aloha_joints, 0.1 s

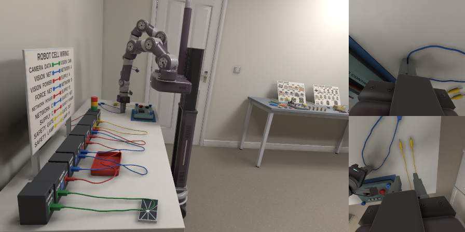R joints 14 10 43 111 -1 16 -13, 337 -262 982, 0 -1 -100, 0 -100 1, 34. L joints -42 53 34 82 0 11 87, 338 -60 815, 0 0 -100, 71 -70 -1, 3. Torso joints 807. Base. Camera 236 1597 1322, -17 -94 -29, -98 14 12
[-0.731, 0.928, 0.594, 1.430, 0.003, 0.193, 1.519, 0.03, 0.252, 0.168, 0.749, 1.937, -0.020, 0.283, -0.235, 0.37, 0.807, 0.000, 0.000, 0.000]

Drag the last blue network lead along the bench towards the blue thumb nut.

[-0.700, 0.895, 0.614, 1.469, 0.005, 0.168, 1.487, 0.00, 0.250, 0.167, 0.749, 1.937, -0.021, 0.283, -0.233, 0.37, 0.807, 0.000, 0.000, 0.000]
